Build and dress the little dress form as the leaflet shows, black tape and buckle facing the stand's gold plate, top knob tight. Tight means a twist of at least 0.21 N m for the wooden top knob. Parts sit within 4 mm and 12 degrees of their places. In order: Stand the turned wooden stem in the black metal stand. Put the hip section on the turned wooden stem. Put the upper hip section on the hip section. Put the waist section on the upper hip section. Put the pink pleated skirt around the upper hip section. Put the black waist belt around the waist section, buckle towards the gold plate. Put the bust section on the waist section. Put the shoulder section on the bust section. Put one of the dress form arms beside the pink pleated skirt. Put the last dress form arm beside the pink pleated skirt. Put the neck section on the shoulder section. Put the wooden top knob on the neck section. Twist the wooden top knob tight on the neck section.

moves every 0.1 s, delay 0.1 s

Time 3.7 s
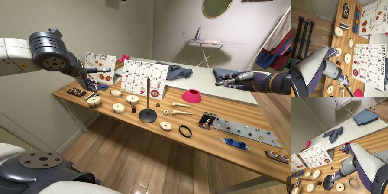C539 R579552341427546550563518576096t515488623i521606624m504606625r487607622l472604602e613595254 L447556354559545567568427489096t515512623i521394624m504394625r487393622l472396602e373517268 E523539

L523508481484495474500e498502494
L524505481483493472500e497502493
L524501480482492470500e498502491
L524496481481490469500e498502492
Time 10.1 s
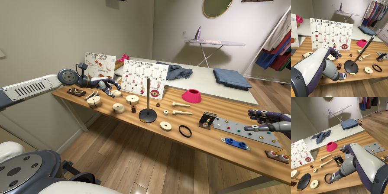C539 R602578307442555560573503568096t515488623i521606624m504606625r487607622l472604602e614612204 L456583363569570482474500403056t515488624i524418626m506416625r490460566l479461560e368550282 E523539

R513527478 L516533524504519507500r500500501l500500501
R507515489500501499500 L517535527504519507500m500498500
L520539529504519506500
L522543530504518505500
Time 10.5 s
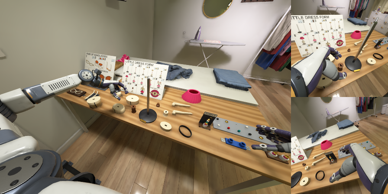C539 R608589298446557561575500566096t515488623i521606624m504606625r487607622l472604602e605618191 L462597373555577468449501414058t515490624i524417626m507417625r490460566l479461560e376558300 E523539

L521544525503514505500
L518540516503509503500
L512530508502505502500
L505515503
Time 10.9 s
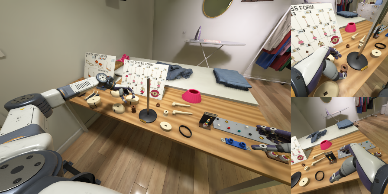C539 R608589298446557561575500566096t515488623i521606624m504606625r487607622l472604602e605618191 L470614382543581461432500426058t515490624i524417626m506416625r490460566l479461560e389568315 E523539

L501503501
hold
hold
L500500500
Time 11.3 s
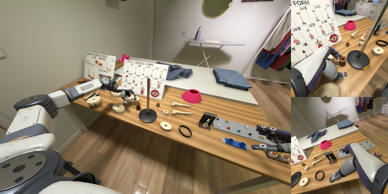C539 R608589298446557561575500566096t515488623i521606624m504606625r487607622l472604602e605618191 L472618383542582461431500428058t515490624i524417626m506416625r490460566l479461560e392570316 E523539

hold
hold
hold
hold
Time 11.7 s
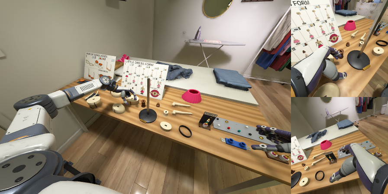C539 R608589298446557561575500566096t515488623i521606624m504606625r487607622l472604602e605618191 L472618383542582461431500428058t515490624i524417626m506416625r490460566l479461560e391570316 E523539

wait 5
L515499515500507500500
L529498529500514500500
L538498534500519500500e569508545
L535500531500519501500e574500538
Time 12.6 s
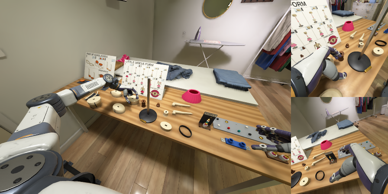C539 R608588298446557562575500566096t515488623i521606624m504606625r487607622l472604602e605618191 L477617389538582457425501434058t515490624i524417626m506416625r490460566l479461560e401572323 E523539

L529500523500515501500
L524502518500511500500
L518503514500507500500
L511502508500504500500
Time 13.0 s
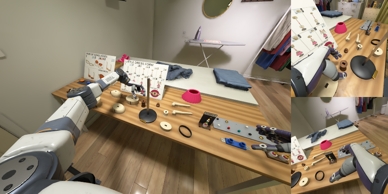C539 R608589298446557561575500566096t515488623i521606624m504606625r487607622l472604602e605618191 L488618398528582450412500452058t515490624i524417626m506416625r490460566l479461560e429572336 E523539

hold
hold
hold
hold
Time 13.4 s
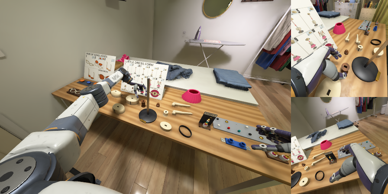C539 R608589298446557561575500566096t515488623i521606624m504606625r487607622l472604602e605618191 L491618400526582449411500455058t515490624i524417626m506416625r490460566l479461560e439571338 E523539

hold
hold
hold
L502513496
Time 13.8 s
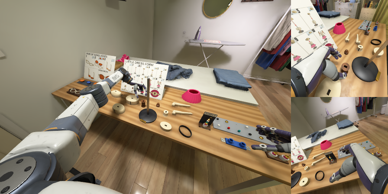C539 R608589298446557561575500566096t515488623i521606624m504606625r487607622l472604602e605618191 L491618400526582449411500455058t515490624i524417626m506416625r490460566l479461560e439571338 E523539

L504525492
L505530490500500501500
L504524491
L504519492
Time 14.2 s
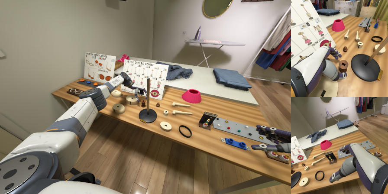C539 R608589298446557561575500566096t515488623i521606624m504606625r487607622l472604602e605618191 L492627397526582449411500455058t515490624i524417626m506416625r490460566l479461560e436575337 E523539

L503514494
L502508497
hold
hold
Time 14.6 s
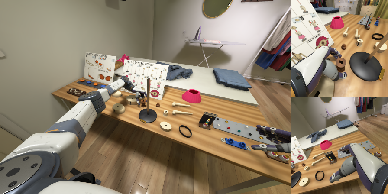C539 R608589298446557561575500566096t515488623i521606624m504606625r487607622l472604602e605618191 L493632395526582449411500455058t515490624i524417626m506416625r490460566l479461560e435579335 E523539

Lt500494500i500505500m500505500
hold
Li500505500m500505500
Lt500496500i500505500m500505500
Lt500496500i500505500m500505500
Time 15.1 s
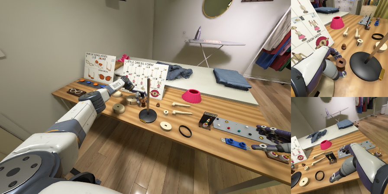C539 R608589298446557561575500566096t515488623i521606624m504606625r487607622l472604602e605618191 L493632395526582449411500455048t515485624i524422626m506421625r490460566l479461560e435579335 E523539

Lt500496500i500505500m500505500
Lt500496500i500505500m500505500
Lt500496500i500506500m500505500
Lt500496500i500506500m500505500
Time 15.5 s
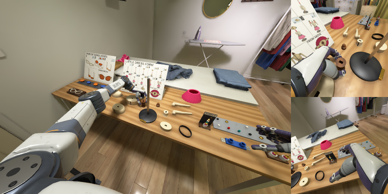C539 R608589298446557561575500566096t515488623i521606624m504606625r487607622l472604602e605618191 L493632395526582449411500455037t515480624i524428626m506427625r490460566l479461560e435579335 E523539

Lt499500500i500501500m500505500
Lt500490498i499505499m500504499r500500499l500500499
Lt501478494i499510497m500507496r500500497l500500497
Lt503470491i498514496m500511495l501500497
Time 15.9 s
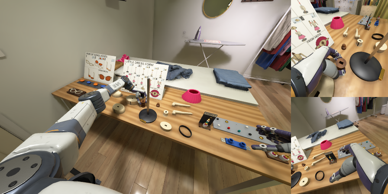C539 R608589298446557561575500566096t515488623i521606624m504606625r487607622l472604602e605618191 L493632395526582449411500455033t515479624i524431626m506431625r490460565l479461559e435579335 E523539

Lm500512495r500500497
Lt503472491i498515495m499514495r500500497l501499497
hold
Lr500500497l500500498
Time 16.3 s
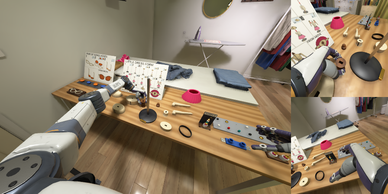C539 R608589298446557561575500566096t515488623i521606624m504606625r487607622l472604602e605618191 L493632395526582449411500455031t515477624i524432625m506431625r490460561l479460555e435579335 E523539

Li498515496m500513496r500500497l500500498
L500494500500499500500
L500482499
L501467497501497500500r500499498l500499498e473485498
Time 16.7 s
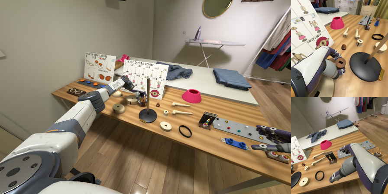C539 R608589298446557561575500566096t515488623i521606624m504606625r487607622l472604602e605618191 L493631395526582449411499454031t515477624i523431625m506431625r490460558l479460553e434579335 E523539

L502455494501494500500
L503448491500490500500
L504445490499487499500r499498499l500499499
L504446491500484499500
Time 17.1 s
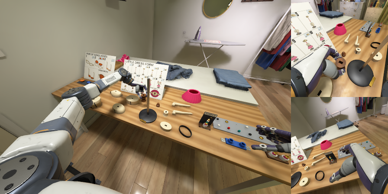C539 R608589298446557561575500566096t515488623i521606624m504606625r487607622l472604602e605618191 L495612393530582452416500446031t515477624i523431625m506431625r490459557l478459551e421572334 E523539

L504446492500482500500e467473489
L503448492500481500500
L503449493499481499500
L503452494499481499500
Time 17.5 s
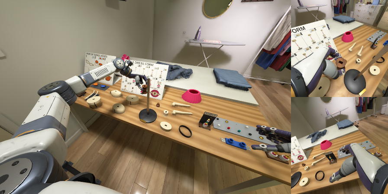C539 R608589298446557561575500566096t515488623i521606624m504606625r487607622l472604602e605618191 L496591390542583462432500427031t515477624i523431625m506431625r490458556l478458551e408562329 E523539

L504453495500481500500
L504455494500481500500
L503456494500481500500
L503458493499481500500e494479495
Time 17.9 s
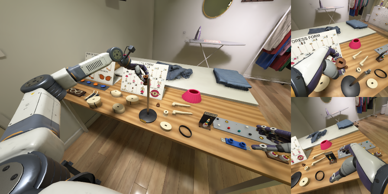C539 R608589298446557561575500566096t515488623i521606624m504606625r487607622l472604602e605618191 L498572388551582474454500411031t515477624i523431625m506431625r490458556l478458551e402554326 E523539

L502459492499480500500e498478497
L503462489500480500500e499479497
L503465487500481500500
L504467484500481500500
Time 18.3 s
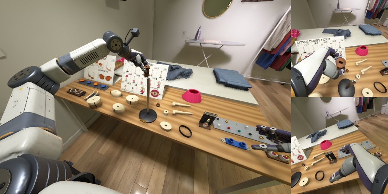C539 R608588298446557561575500566096t515488623i521606624m504606625r487607622l472604602e605618191 L499556385556582489480500402031t515477624i523431625m506431625r490458556l478458551e400545325 E523539

L504471481499481500500
L504478476500481500500
L504486472500482500500
L504497472500485500500
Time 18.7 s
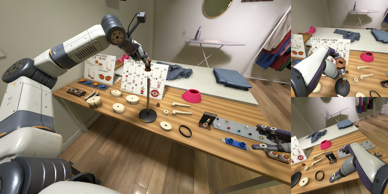C539 R608588298446557561575500566096t515488623i521606624m504606625r487607622l472604602e605618191 L501545377557582504507500400031t515477624i523431625m506431625r490458556l478458551e402539324 E523539

L503508477499489500500
L502513485499493500500
L501509493
hold
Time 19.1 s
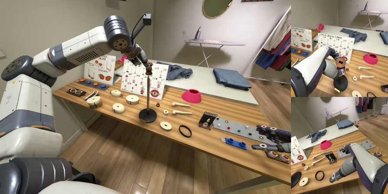C539 R608588298446557561575500566096t515488623i521606624m504606625r487607622l472604602e605618191 L502548369556582512521500402031t515477624i523431625m506431625r490458556l478458551e403537324 E523539

hold
hold
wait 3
L500500499499501499500
L500501499498502499500
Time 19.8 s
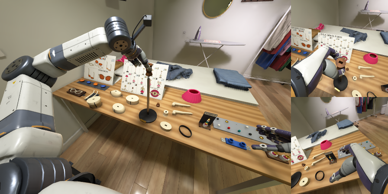C539 R608588298446557561575500566096t515488623i521606624m504606625r487607622l472604602e605618191 L502548368556582511521499402031t515477624i523431625m506431625r490458556l478458551e403537325 E523539

L500507499498501499500
L500513500
L500516500e496503498
L500514500
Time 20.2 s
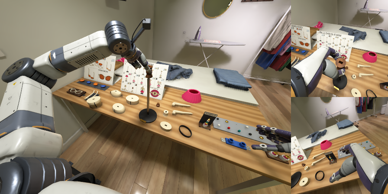C539 R608588298446557561575500566096t515488623i521606624m504606625r487607622l472604602e605618191 L502551368557582509520497402031t515477624i523431625m506431625r490458556l478458551e402539324 E523539

L500509499
hold
hold
hold
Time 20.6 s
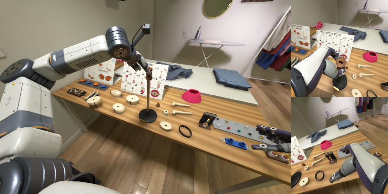C539 R608588298446557561575500566096t515488623i521606624m504606625r487607622l472604602e605618191 L502553368557581510520498402030t516476624i524431625m506431625r490458556l478458551e401539324 E523539

hold
L500490500
L501479501
L501479501
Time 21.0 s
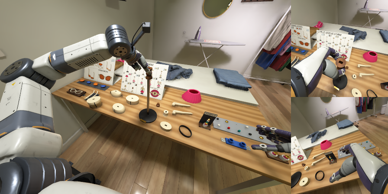C539 R608588298446557561575500566096t515488623i521606624m504606625r487607622l472604602e605618191 L502551368557582509520497402031t516477624i524431626m506431625r490458556l478458551e401539324 E523539

L501490499
hold
hold
hold
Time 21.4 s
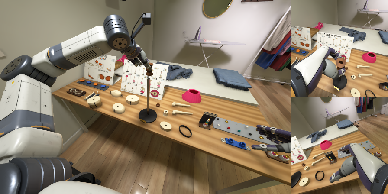C539 R608588298446557561575500566096t515488623i521606624m504606625r487607622l472604602e605618191 L502547368557582509519497402031t516477624i523431626m506431625r490458556l478458551e402537324 E523539

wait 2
L499502500
L499506501500501499500
L499510501
L499513500
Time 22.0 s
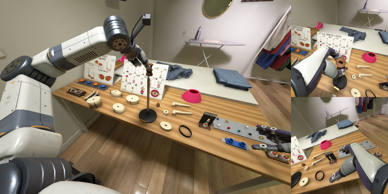C539 R608588298446557561575500566096t515488623i521606624m504606625r487607622l472604602e605618191 L502548368557581509519497402031t516477624i523431626m506431625r490458556l478458551e402537324 E523539

L500514499
L500514500
L500509500
hold
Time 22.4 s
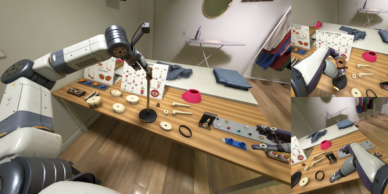C539 R608588298446557561575500566096t515488623i521606624m504606625r487607622l472604602e605618191 L502553368558581509519497402031t516477624i524431626m506431625r490458556l478458551e400540324 E523539

hold
hold
hold
L500490501
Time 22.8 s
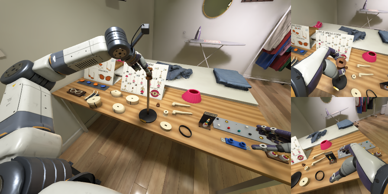C539 R608588298446557561575500566096t515488623i521606624m504606625r487607622l472604602e605618191 L502553368558581509519498402031t516477624i524431626m506431625r490458556l478458551e400540324 E523539

L500479501e505489501
L501479501e504488500
L501491499
hold
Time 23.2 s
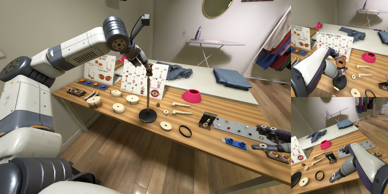C539 R608589298446557561575500566096t515488623i521606624m504606625r487607622l472604602e605618191 L502548368558581508519497402031t516477624i523431626m506431625r490458556l478458551e401537324 E523539

Lt501473491m500514494r500499500
hold
L500499500
hold
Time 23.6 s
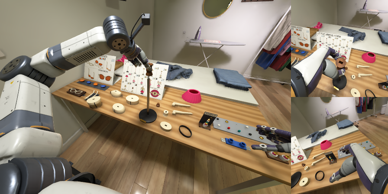C539 R608589298446557561575500566096t515488623i521606624m504606625r487607622l472604602e605618191 L502548368558581508519497402031t515477624i523432625m506431625r490457556l478458551e402537324 E523539

hold
hold
L500503501500499500500
L500506501500498499500
L500510501
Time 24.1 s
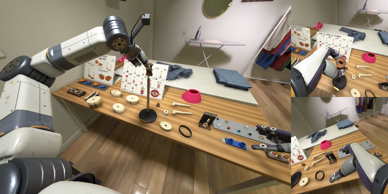C539 R608589298446557561575500566096t515488623i521606624m504606625r487607622l472604602e605618191 L502548368558581509519497402031t515477624i523432625m506431625r490457556l478458551e402537324 E523539

L499513500
L499515500
L500514500
L501509500
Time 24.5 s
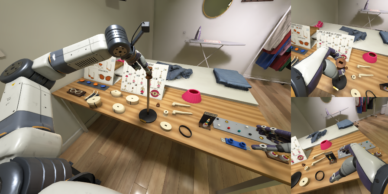C539 R608589298446557561575500566096t515488623i521606624m504606625r487607622l472604602e605618191 L502553368558581509520497402031t515477624i523432625m506431625r490457556l478458551e401539324 E523539

hold
L500500500
hold
hold
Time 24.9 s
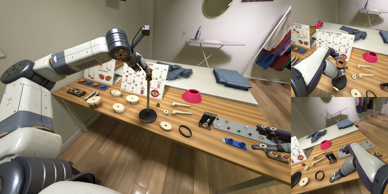C539 R608589298446557561575500566096t515488623i521606624m504606625r487607622l472604602e605618191 L502555368558581509520497402031t514477624i523432625m506431625r490457556l478458551e400540324 E523539

L500523500t503472491
L500547500
L500562500499499500500
L500561500e494518498
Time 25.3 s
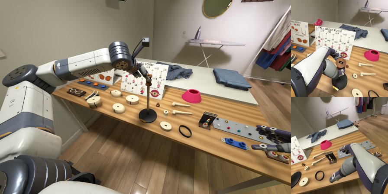C539 R608589298446557561575500566096t515488623i521606624m504606625r487607622l472604602e605618191 L502566369558581509520497402031t515477624i523432625m506431625r490457556l478458551e399544324 E523539

L500561500500499499500
L500560500
L500560500
L500560501
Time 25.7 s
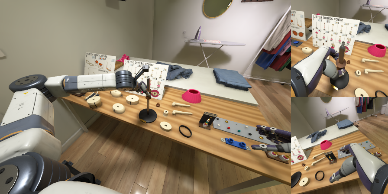C539 R608588298446557561575500566096t515488623i521606624m504606625r487607622l472604602e605618191 L502591369559580510521496402031t514477624i523432625m506431625r490457556l478458551e397552323 E523539

L500559501e504519502
L500557500t504472491m500513495
L500550500
L500544500500499499500
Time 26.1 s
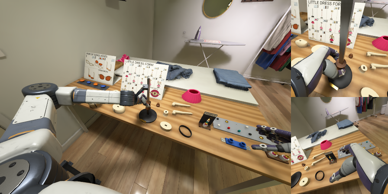C539 R608588298446557561575500566096t515488623i521606624m504606625r487607622l472604602e605618191 L502614369559580510521496402031t515477624i523432625m506432624r490457556l478458551e398560324 E523539

L500534500
L500526500
L500514500
hold
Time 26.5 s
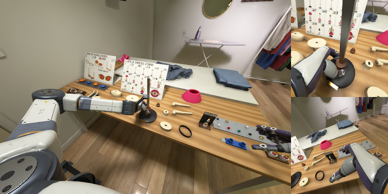C539 R608588298446557561575500566096t515488623i521606624m504606625r487607622l472604602e605618191 L502627369560580510522496403031t515477624i523432625m506432624r490457556l478458551e400567324 E523539

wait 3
Lt502485497i499508498m500506498
Lt500499500i500500501m500501500
Lt500502500i500498500m500498500
Lt500504500i500496500m500496500
Lt500507500i500490499m500491500r500501502l500501501
